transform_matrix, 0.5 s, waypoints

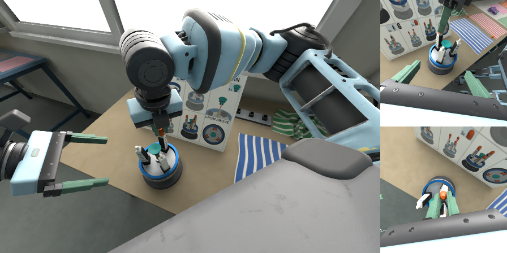R 437 -52 989, 15 3 -99, 0 -100 -3, 17. L 411 107 989, -1 -78 -62, -100 2 0, 108. Base. Head -25 50. Camera 193 -32 1280, 58 -27 -77, -42 -91 0
right matrix: 0.989 -0.004 0.148 0.437 -0.008 -1.000 0.030 -0.052 0.148 -0.030 -0.989 0.989; gripper: 0.017
left matrix: -0.012 -1.000 -0.013 0.411 -0.620 0.018 -0.785 0.107 0.785 -0.002 -0.620 0.989; gripper: 0.108
base: 0.000 0.000 0.000
head: -0.435 0.874

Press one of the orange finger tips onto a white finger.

right matrix: 0.989 -0.004 0.148 0.438 -0.008 -1.000 0.029 -0.052 0.148 -0.030 -0.989 0.979; gripper: 0.011
head: -0.433 0.875
